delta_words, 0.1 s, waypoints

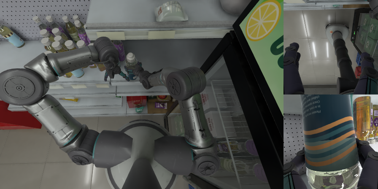R -56 545 401, -54 34 77, -82 0 -58, 57, tips 0 -34 96, 8 34 97, -8 34 97. L -109 464 268, 0 100 0, 100 0 -8, 83, tips 0 50 96, 8 -49 97, -8 -49 97. Camera 684, 0 92 39, 100 0 0

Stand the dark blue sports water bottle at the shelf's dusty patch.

R right 4 up 8 close 15t500532492i500473495m500474496 L right 0
